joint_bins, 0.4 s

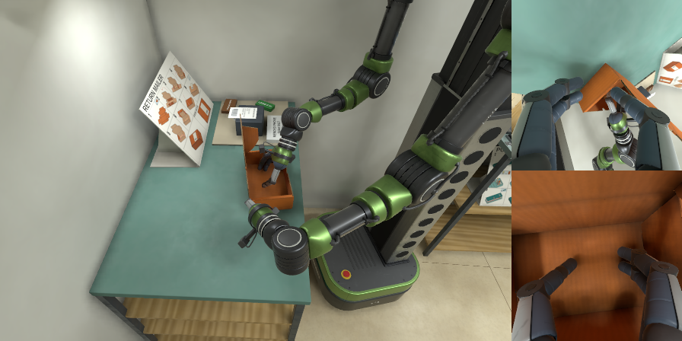R joints -23 -2 95 25 -54 101, 530 -31 882, 47 -11 -87, -12 -99 6, 59, tips 0 -38 145, 12 38 147, -12 39 146. L joints 18 20 70 74 -90 112, 585 193 962, -5 -62 -79, 53 -68 50, 40, tips 0 29 145, 12 -27 147, -12 -28 147. Torso joints 739. Base. Camera 673 651 1646, -11 -68 -73, -98 18 -2

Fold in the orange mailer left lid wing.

128 128 126 129 129 127 124 128 127 129 128 128 128 128 127 129 114 140 110 128 143 126 81 128 128 128 128 128 128 128 128 128 128 128 128 128
